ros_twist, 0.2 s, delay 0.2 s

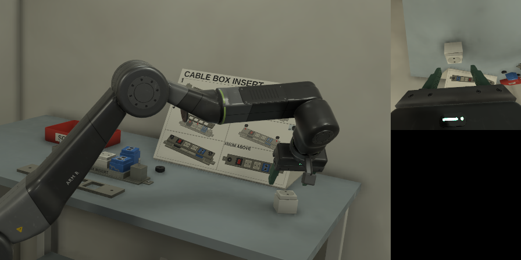R 749 2 934, 18 61 -77, -96 29 0, 72. Base. Camera 30 -1039 1352, 40 89 -24, 92 -39 8

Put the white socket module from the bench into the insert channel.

twist: {linear: {x: 0.007, y: 0.018, z: -0.081}, angular: {x: 0.00, y: 0.00, z: 0.00}}
gripper: {position: 0.072}
cmd_vel: {linear: {x: 0.000, y: 0.000}, angular: {z: 0.00}}
